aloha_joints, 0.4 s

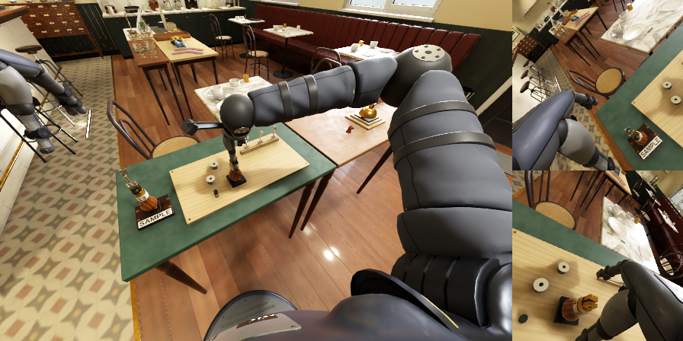R joints 111 30 -107 112 66 -74 90, 538 -74 967, 0 0 -100, 100 -6 0, 96, tips 15 -12 123, 23 103 125, 6 106 125, -10 41 66, -22 39 60. L joints 116 55 -74 114 87 -99 59, 468 217 1173, 0 0 -100, -100 0 0, 96, tips 15 12 123, 23 -106 124, 6 -106 125, -10 -40 67, -21 -39 60. Torso joints 626. Base. Camera 126 -24 1337, 64 -20 -74, -30 -95 0
[2.029, 0.953, -1.287, 1.997, 1.526, -1.735, 1.025, 1.00, 0.015, 0.012, 0.123, 0.023, -0.106, 0.124, 0.006, -0.106, 0.125, -0.010, -0.040, 0.067, -0.021, -0.039, 0.060, 1.929, 0.529, -1.876, 1.958, 1.151, -1.299, 1.579, 1.00, 0.015, -0.012, 0.123, 0.023, 0.103, 0.125, 0.006, 0.106, 0.125, -0.010, 0.041, 0.066, -0.022, 0.039, 0.060, 0.626, 0.000, 0.000, 0.000]

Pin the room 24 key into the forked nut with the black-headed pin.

[1.957, 0.914, -1.317, 2.072, 1.465, -1.666, 1.100, 0.70, 0.015, -0.007, 0.124, 0.024, -0.085, 0.126, 0.006, -0.087, 0.125, -0.010, -0.040, 0.067, -0.021, -0.039, 0.059, 1.963, 0.569, -1.870, 1.910, 1.204, -1.261, 1.460, 0.69, 0.015, 0.011, 0.124, 0.024, 0.092, 0.125, 0.006, 0.087, 0.125, -0.010, 0.041, 0.065, -0.022, 0.039, 0.060, 0.628, 0.000, 0.000, 0.000]
